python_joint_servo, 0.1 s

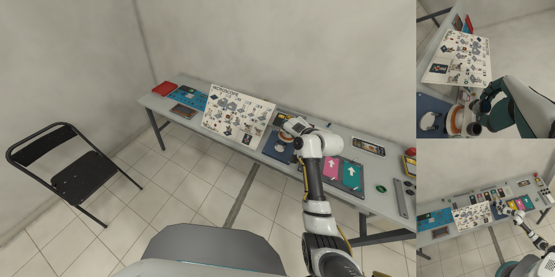R joints 16 20 103 28 -54 -50, 596 -323 267, 59 -31 -74, 68 69 26, 25, tips 16 27 124, 24 67 125, 7 68 125, -10 43 56, -22 41 51. Torso joints 444. Base. Camera 69 4 783, 65 7 -76, 10 -99 0
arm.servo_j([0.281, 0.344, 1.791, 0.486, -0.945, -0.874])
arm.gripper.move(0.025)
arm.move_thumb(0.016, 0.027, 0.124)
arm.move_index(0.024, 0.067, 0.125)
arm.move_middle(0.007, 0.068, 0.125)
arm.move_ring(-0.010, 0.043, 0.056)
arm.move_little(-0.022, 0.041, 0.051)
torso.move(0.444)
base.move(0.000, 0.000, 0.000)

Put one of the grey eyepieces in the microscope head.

arm.servo_j([0.329, 0.312, 1.732, 0.511, -0.904, -1.001])
arm.gripper.move(0.010)
arm.move_thumb(0.017, 0.041, 0.121)
arm.move_index(0.023, 0.059, 0.123)
arm.move_middle(0.006, 0.062, 0.122)
